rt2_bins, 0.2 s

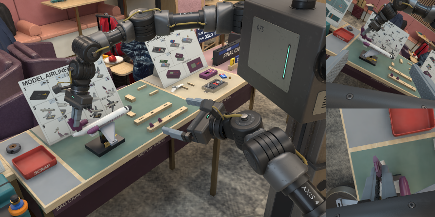R 738 -281 175, 29 17 -94, 52 -86 1, 6. L 440 55 345, 51 -84 -19, -78 -55 30, 110. Base. Camera 667 704 787, -23 -82 -52, -96 29 -3

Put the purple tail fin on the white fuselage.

0 128 128 126 128 128 128 254 128 128 128 128 128 128 0 128 128 128
